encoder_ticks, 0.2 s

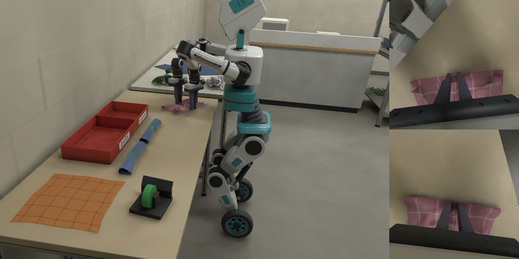R joints 96 26 -106 98 99 -75 -75, 433 -81 14, -7 5 -100, -58 -81 0, 19. L joints 112 6 -119 113 102 -58 63, 324 -4 14, 0 0 -100, 58 81 0, 18. Torso joints 294. Base. Camera 43 1951 770, 12 -90 -42, -99 -16 5
3143,2347,839,3162,3172,1198,1191,19,3324,2113,697,3334,3212,1388,2760,18,294,0,0,2048

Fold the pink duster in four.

3141,2347,838,3161,3171,1199,1191,19,3322,2111,695,3333,3210,1390,2760,18,294,0,0,2048
